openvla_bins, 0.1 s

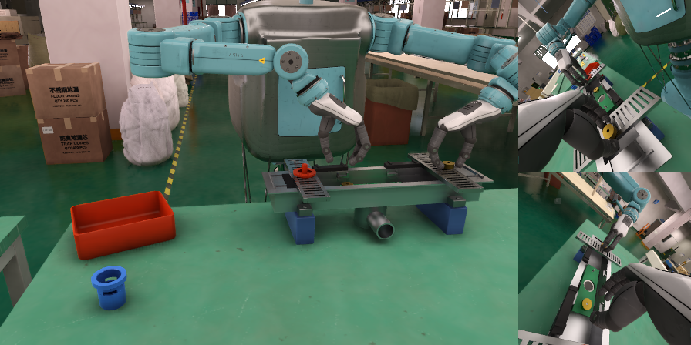R 171 -32 842, 3 93 36, 98 5 -20, 31, tips 15 24 124, 21 69 125, 4 70 125. L 409 -24 873, -4 93 36, 99 0 11, 32, tips 15 -23 124, 21 -71 125, 4 -69 125. Base. Camera 438, -1 -93 -36

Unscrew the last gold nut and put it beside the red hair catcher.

131 137 132 128 138 132 83 128 128 128 128 128 128 128 128 128 128 124 126 128 128 128 86 128 128 128 128 128 128 128 128 128 128 128 128
